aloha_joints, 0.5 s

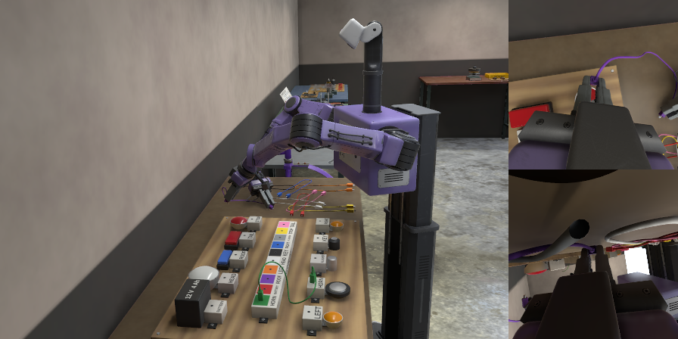R joints 116 72 18 95 5 -78 69, 351 -322 18, -22 81 -54, -97 -26 0, 12. L joints 109 -1 60 86 -90 -45 71, 538 -154 133, 45 -38 -81, -64 -76 0, 12. Torso joints 746. Base. Camera 746 1534 749, -17 -94 -29, -98 19 -4
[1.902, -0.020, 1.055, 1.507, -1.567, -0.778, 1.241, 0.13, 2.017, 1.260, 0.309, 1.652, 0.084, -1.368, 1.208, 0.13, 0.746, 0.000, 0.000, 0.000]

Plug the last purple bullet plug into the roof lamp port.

[1.919, 0.008, 1.049, 1.545, -1.576, -0.773, 1.250, 0.00, 2.195, 1.523, 0.272, 1.724, 0.060, -1.424, 1.225, 0.00, 0.746, 0.000, 0.000, 0.000]
